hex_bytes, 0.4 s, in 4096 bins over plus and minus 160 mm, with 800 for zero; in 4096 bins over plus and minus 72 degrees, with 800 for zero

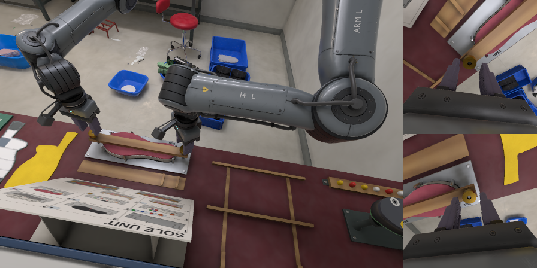R -309 548 391, 0 100 0, -96 0 27, 40. L 1 548 346, 0 100 0, -48 0 88, 40. Base. Camera 646, 8 81 58, 99 -10 0

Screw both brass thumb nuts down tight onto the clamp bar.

80C8068727FD8067FF9438077FB8857FA80380092C800800800
